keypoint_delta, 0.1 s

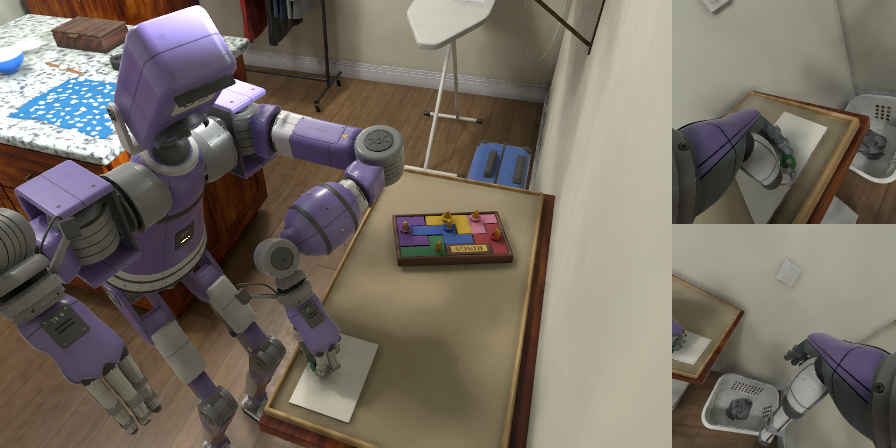R -297 556 339, 0 100 0, 81 0 -59, 96, tips 15 -12 123, 21 106 124, 4 106 125, -13 107 122. L -77 825 534, 0 100 0, -67 0 74, 18, tips 15 -29 124, 24 -62 126, 6 -63 125, -10 -41 60. Base. Camera 854, -3 67 74, 100 5 0

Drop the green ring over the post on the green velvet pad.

R500500500 L500496500510501489490501511t501490498i499505499m500503499r500500498 B500500500
